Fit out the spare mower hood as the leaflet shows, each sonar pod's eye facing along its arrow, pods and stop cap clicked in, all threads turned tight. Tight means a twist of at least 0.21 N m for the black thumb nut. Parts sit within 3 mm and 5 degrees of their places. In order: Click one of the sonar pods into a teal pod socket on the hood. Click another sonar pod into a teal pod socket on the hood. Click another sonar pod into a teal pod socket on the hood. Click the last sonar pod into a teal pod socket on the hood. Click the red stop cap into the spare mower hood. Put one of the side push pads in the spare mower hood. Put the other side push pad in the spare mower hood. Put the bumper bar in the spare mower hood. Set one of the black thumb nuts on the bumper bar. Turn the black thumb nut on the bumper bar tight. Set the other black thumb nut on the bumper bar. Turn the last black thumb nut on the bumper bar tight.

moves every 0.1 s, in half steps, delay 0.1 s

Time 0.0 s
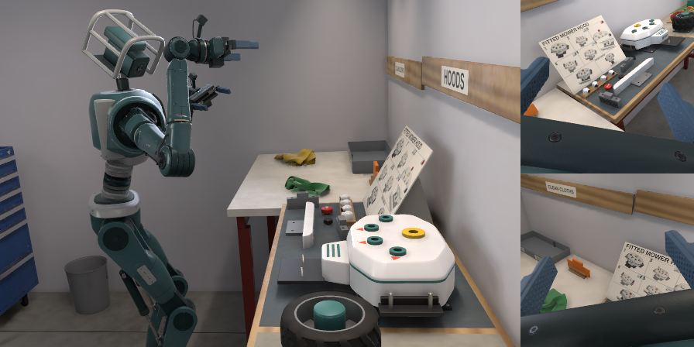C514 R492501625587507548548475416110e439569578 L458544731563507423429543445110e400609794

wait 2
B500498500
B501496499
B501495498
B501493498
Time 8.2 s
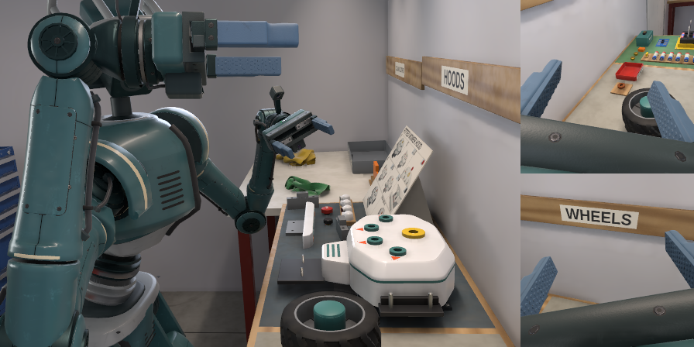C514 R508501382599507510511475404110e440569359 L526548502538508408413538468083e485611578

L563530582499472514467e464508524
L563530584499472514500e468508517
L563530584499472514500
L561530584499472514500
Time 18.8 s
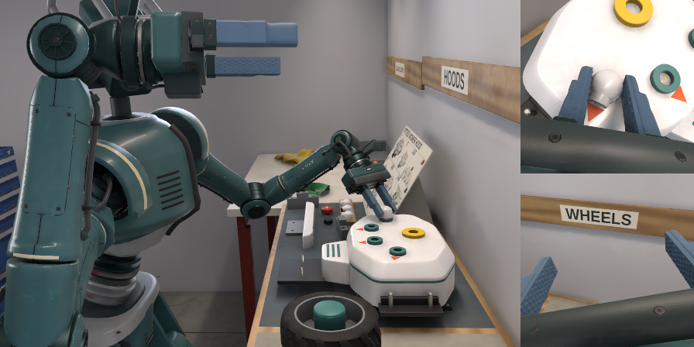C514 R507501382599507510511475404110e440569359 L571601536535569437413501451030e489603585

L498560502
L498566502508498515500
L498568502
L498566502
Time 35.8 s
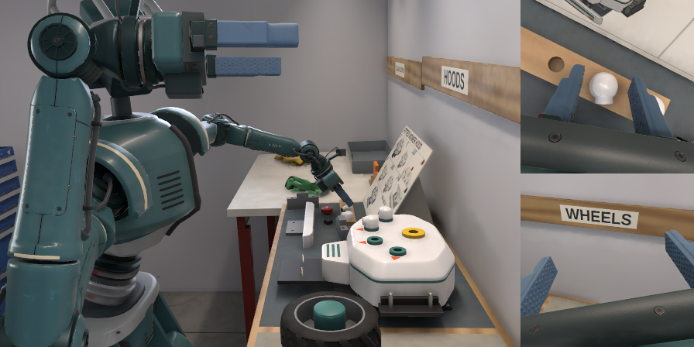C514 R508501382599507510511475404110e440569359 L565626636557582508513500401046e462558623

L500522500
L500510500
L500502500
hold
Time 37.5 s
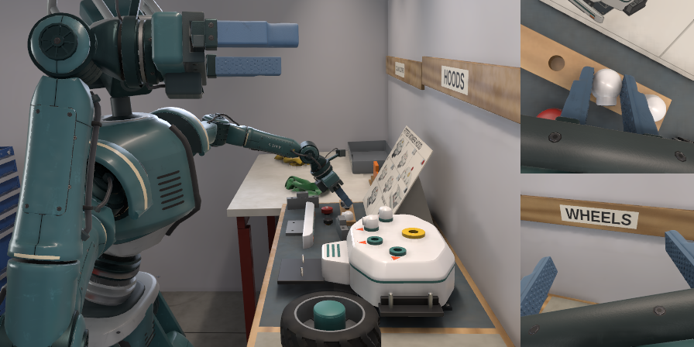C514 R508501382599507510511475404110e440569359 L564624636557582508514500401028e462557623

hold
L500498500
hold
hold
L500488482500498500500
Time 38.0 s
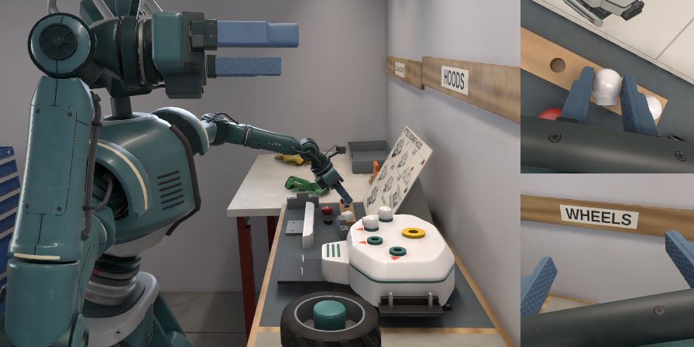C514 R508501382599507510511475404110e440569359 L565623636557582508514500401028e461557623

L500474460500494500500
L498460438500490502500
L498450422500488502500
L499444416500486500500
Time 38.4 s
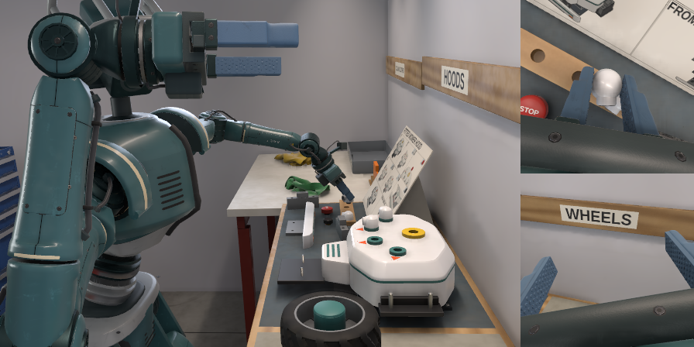C514 R508501382599507510511475404110e440569359 L564616626556582511519500402028e460555624

L497446416500486500500
L497448416500486500500
L499450414500486500500e532512495
L499454412498486500500e541514488
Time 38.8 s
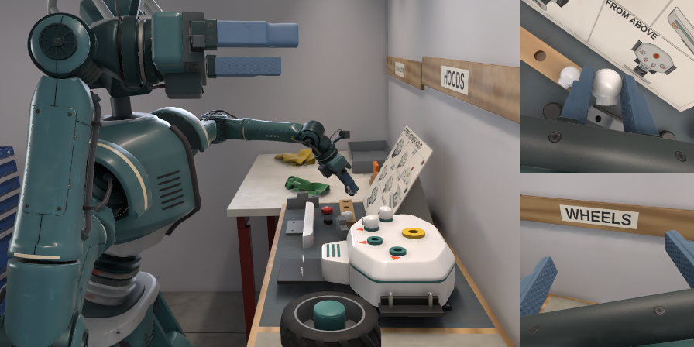C514 R508501382599507510511475404110e440569359 L564604607555582518530500405028e462556623

L499456410498486502500e549518485
L499460408500486502500
L499462408500486500500
L499466408500486500500
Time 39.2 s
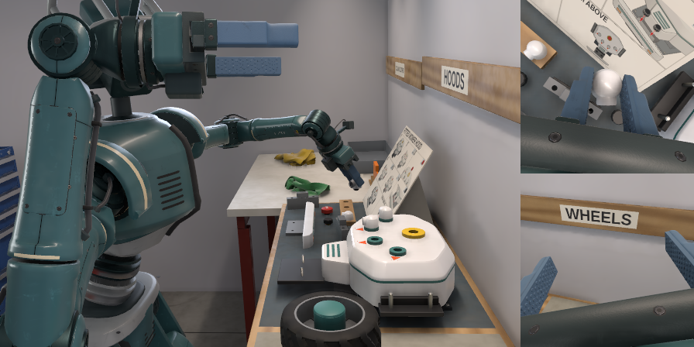C514 R508501382599507510511475404110e440569359 L563594586553582523540500408028e473559620

L498468406500486500500
L498472404500486502500
L498476404502486502500
L498480402502486500500e579494430
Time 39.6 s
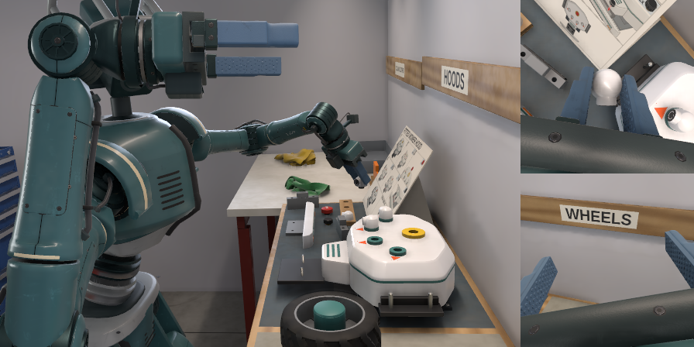C514 R508501382599507510511475404110e440569359 L563587565549582529550500413028e490564609

L496482402500486500500e570468435
L496486402498486500500e565456429
L498490402500486500500e559454426
L498496400500486500500e554450420
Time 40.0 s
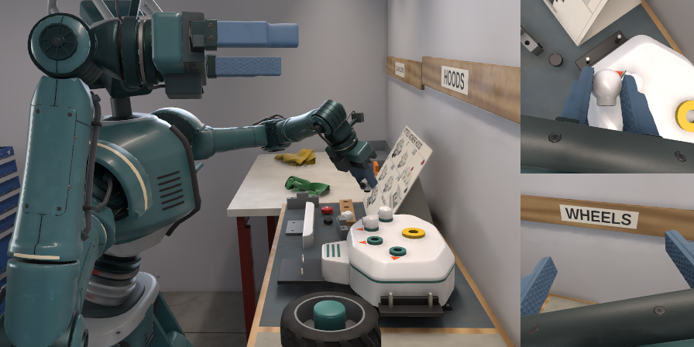C514 R508501382599507510511475404110e440569359 L562583543546582534559500420028e506559594

L496502400498486500500e545446413
L496506400498486502500e537444410
L498510400500486502500e530446402
L498514402500486500500e522452399
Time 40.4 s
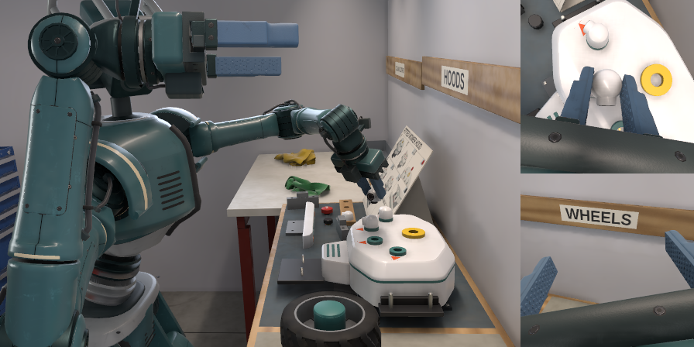C514 R508501382599507510511474404110e440569359 L561584520542582539568501427028e517547574

L496520402498486500500e514456396
L496524402498486500500e505462391
L496526406500488500500e497468388
L497528414500488500500e491486396
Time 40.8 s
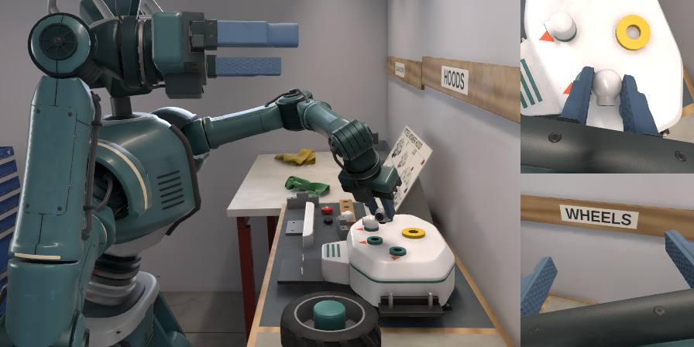C514 R508501382599507510511475404110e441569359 L560589499537582544576501435028e520537550

L496528426500490498500e491508412
L499526448500494498500
L499522470
L499512488498500500500
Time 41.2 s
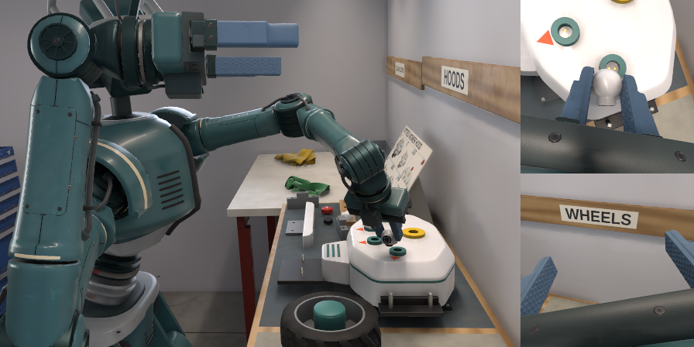C514 R508501382599507510511475404110e441569359 L560594484534582546580500440028e518537530

L500504498
hold
hold
L507502507500498500500
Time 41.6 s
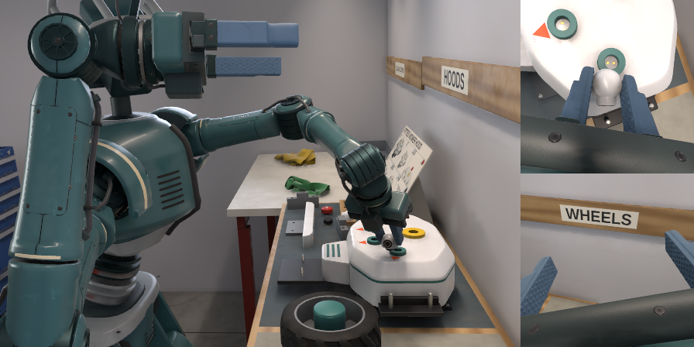C514 R508501382599507510511475404110e441569359 L560595484534582546580500440028e518539529

L516504516
L522506522
L523508524500498500500
L516510516
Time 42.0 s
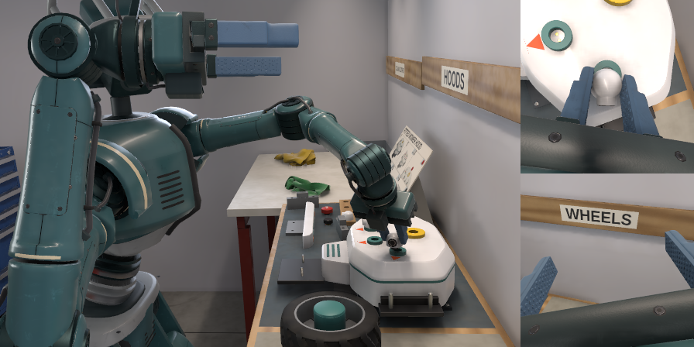C514 R508501382599507510511475404110e441569359 L563596487534582546581500441028e519539531

L509512507
L504514504
L500516502
L498522500500500502500
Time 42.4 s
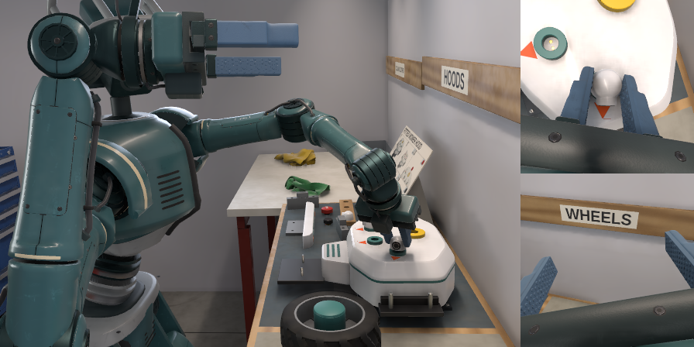C514 R508501382599507510511475404110e441569359 L565599489534582546581500441028e519541532

L498530500
L498540500
L498548500499502508500
L498550500497502508500
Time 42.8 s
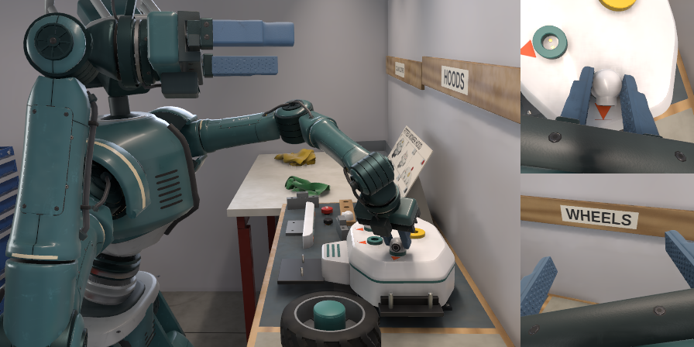C514 R507500382599507510511475404110e441570359 L565600489535581547581499442028e519542532

L498546500
L500534500
L500520500497500506500
L500506500498500504500
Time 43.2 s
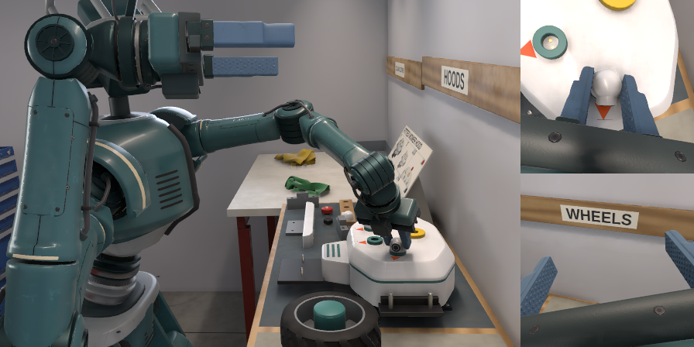C514 R507501382599507510511474404110e441570360 L565600489534581547581499441028e519542532

L500494500
L500490500500500502500
hold
hold
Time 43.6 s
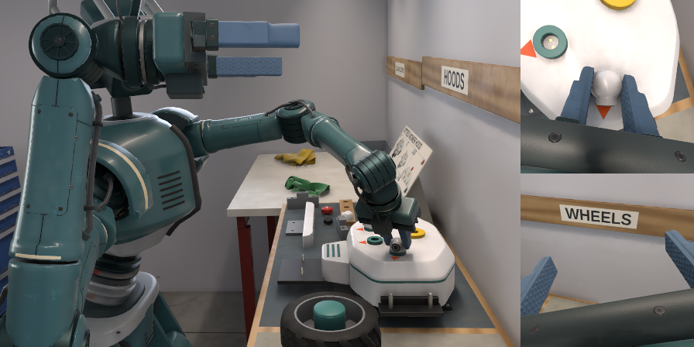C514 R508501382599507510511475404110e440569359 L565600489533582546581500441028e519541532

L500490500502500500518
hold
hold
L498502498500500500500
L500502500
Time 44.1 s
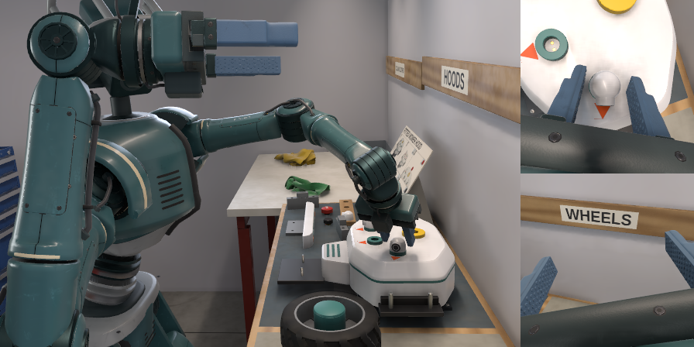C514 R508501382599507510511475404110e441569359 L565598489533582547581500442046e519541532

L500490500
L500476504500502500500
L499468526500506500500
L499470554500512498500
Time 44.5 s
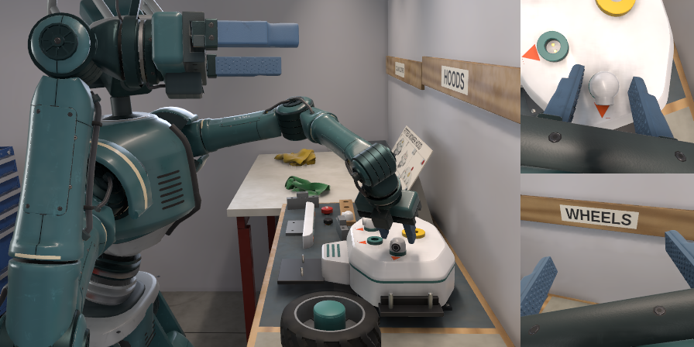C514 R508501382599507510511475404110e441569359 L565596489534582547581500441046e519539533

L500482580500516498500
L500494595502520498500
L498500599502522498500
L498500599502522498500
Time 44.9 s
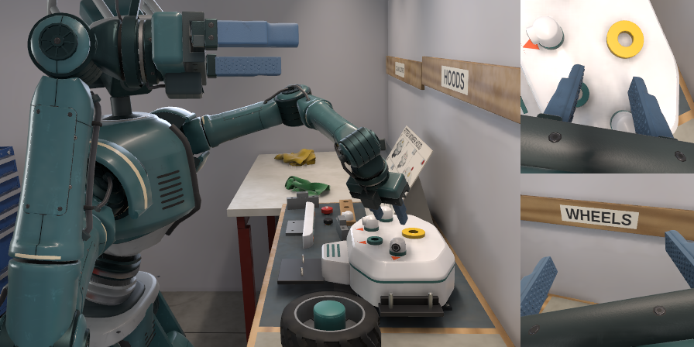C514 R508501382599507510511475404110e441569359 L565591505541581542573499432046e519534552

L500500599502520498500
L500500597502520498500e462492604
L500500597502522498500e454498603
L498500597500522498500e444504604
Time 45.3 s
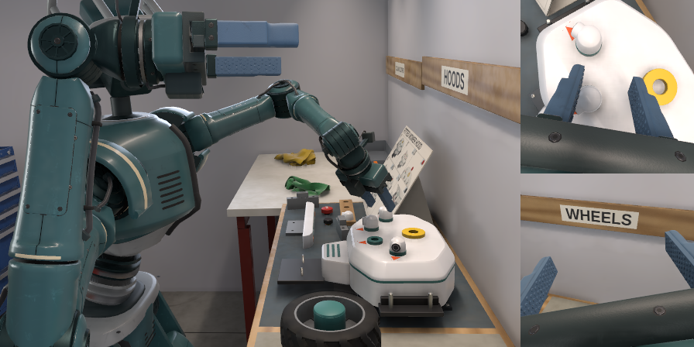C514 R508501382599507510511475404110e441570359 L565591527549579536561498421046e513532577

L498500599500520498500
L498500597502520498500
L500500597502522498500
L500502597502522496500
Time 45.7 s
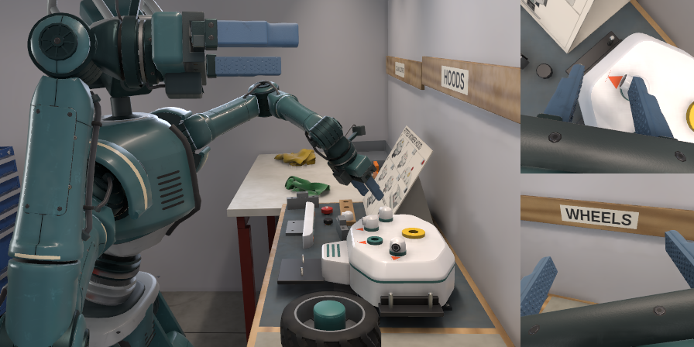C514 R508501382599507510511475404110e441569359 L565591549556578528547498412046e499535599

L500508597502522496500
L498512597502522498500e412534561
L498518595500522498500e411532551
L499524593500522496500
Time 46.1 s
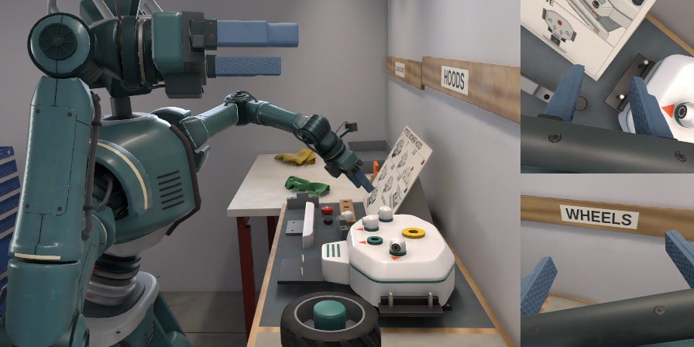C514 R508501382599507510511475404110e441569359 L565593571561577518531498405046e480542616

L499530593502522496500
L497536591502522496500
L499540587502522496500
L499544585502522498500
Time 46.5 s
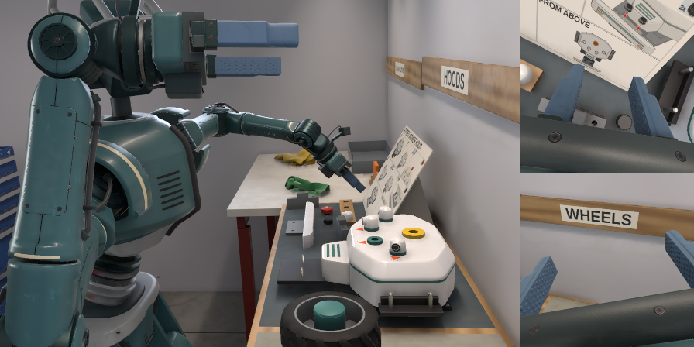C514 R508501382599507510511475404110e440569359 L565599592565575508514498401046e463551623

L498548583502522498500
L498550581502520496500
L497550573502518496500
L496548563502516498500
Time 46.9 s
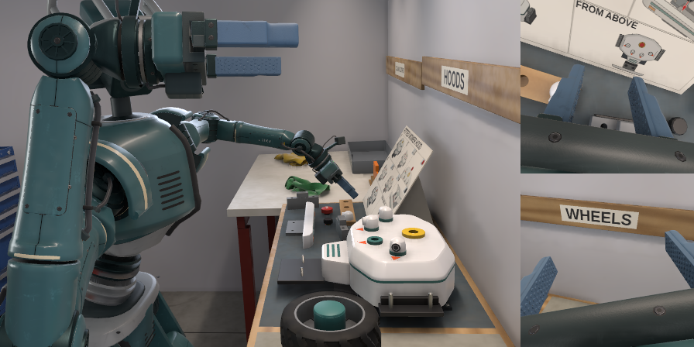C514 R508501382599507510511475404110e440569359 L564610610567574497497499400046e454555625

L498538542502512498500
L500528522
L501514508502502500500
L500504502
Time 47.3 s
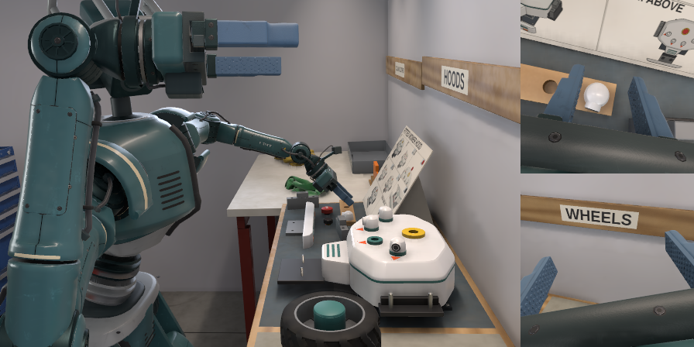C514 R508501382599507510511475404110e440569359 L564619620568573492489499401046e455555625

hold
hold
L498510500
L496520502
L494528503
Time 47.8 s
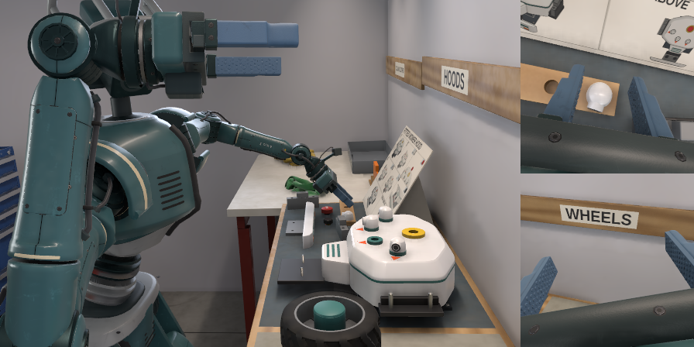C514 R508501382599507510511475404110e440569359 L564620620568573492488500401046e455555625

L496532502
L498534500
L500532500
L500522500
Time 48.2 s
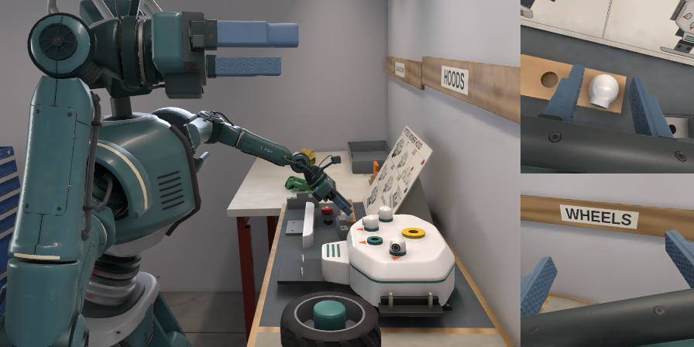C514 R508501382599507510511475404110e440569359 L563627621568573492488500401046e458555624

L500510500
hold
hold
L500500500500500500460
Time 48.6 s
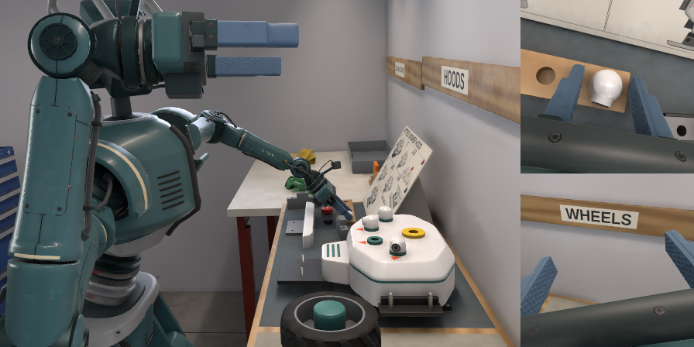C514 R508501382599507510511475404110e440569359 L563630621568573492488500401046e459555624

L500500500500500500460
L500500500500500500460
L500500500500500500463
hold
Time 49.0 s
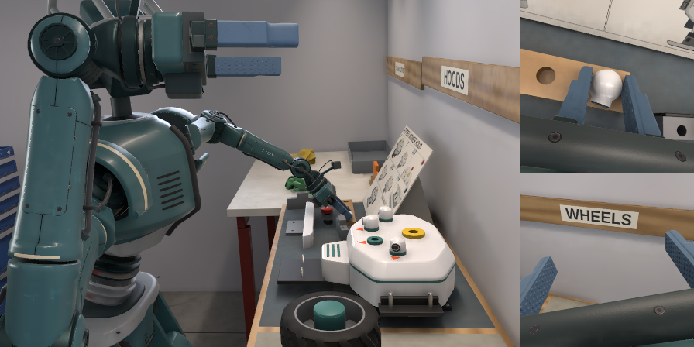C514 R508501382599507510511475404110e440569359 L563630621568573492488500401030e459555624

hold
hold
L500496500
L500488500
L500478500
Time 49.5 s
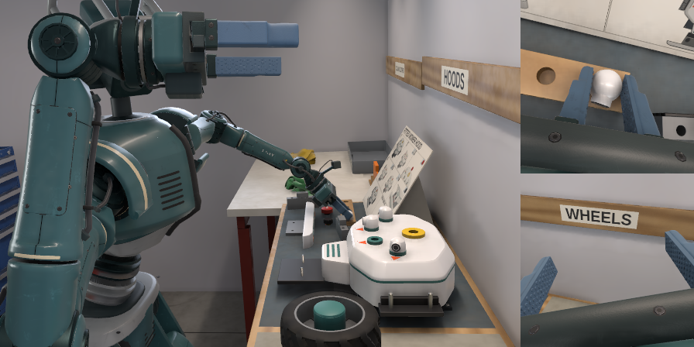C514 R508501382599507510511475404110e440569359 L563630621568573492488500401029e459555624

L500470500
L500470500
L500476500
L500488500
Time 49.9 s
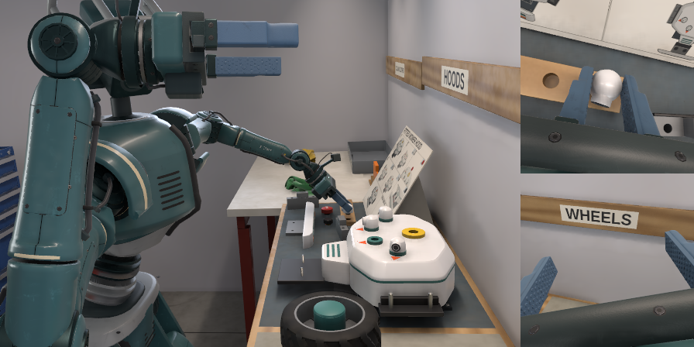C514 R508501382599507510511475404110e440569359 L563624621568573492488500401029e456555625

hold
hold
L494488482
L486472463
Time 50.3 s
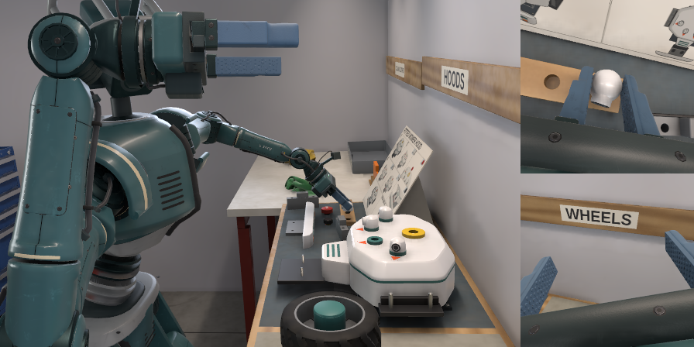C514 R508501382599507510511475404110e440569359 L563622621568573492488500401029e455555625

L477456448
L471444435500498500500
L468440427
L470442425498498500500
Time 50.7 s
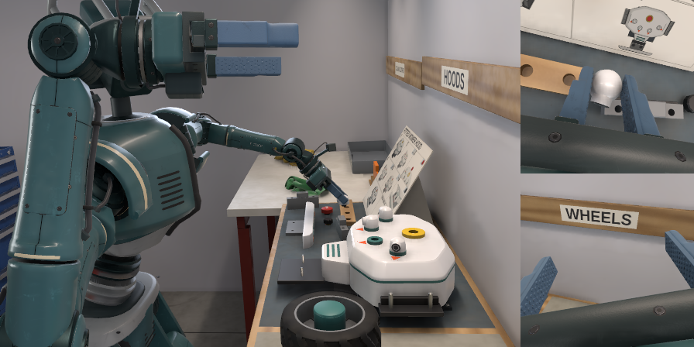C514 R508501382599507510511475404110e440569359 L557612608568573493490501401029e448556625

L470446423498496502500
L472452418
L473456414500498500500
L475460412500498500500
